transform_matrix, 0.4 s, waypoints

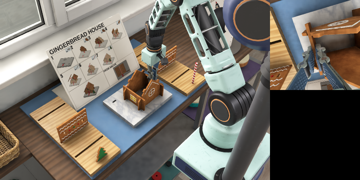R 471 -163 94, -1 -1 -100, 0 100 -1, 6. Base. Camera -178 627 1052, 49 -51 -71, -72 -70 0
matrix: -1.000 0.003 -0.008 0.471 0.003 1.000 -0.007 -0.163 0.008 -0.007 -1.000 0.094; gripper: 0.006
base: 0.000 0.000 0.000

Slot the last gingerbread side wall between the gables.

matrix: -1.000 0.003 -0.007 0.471 0.003 1.000 -0.007 -0.163 0.007 -0.007 -1.000 0.093; gripper: 0.033
